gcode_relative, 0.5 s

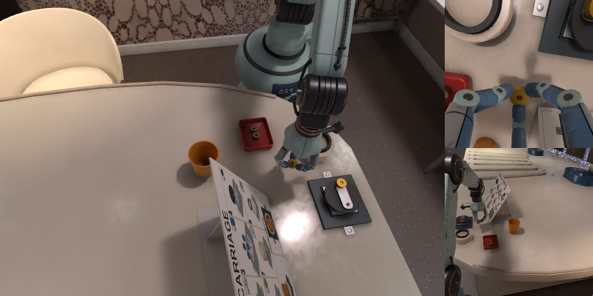R 481 -205 82, 1 0 -100, 88 -48 1, 19, tips 0 -17 146, 16 9 146, -16 9 146. Base. Camera 778 -492 723, -51 16 -84, 29 96 1

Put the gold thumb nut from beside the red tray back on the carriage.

G91 G1 X43.4 Y29.8 Z14.8 A0.0 B0.4 C20.0 S4.7
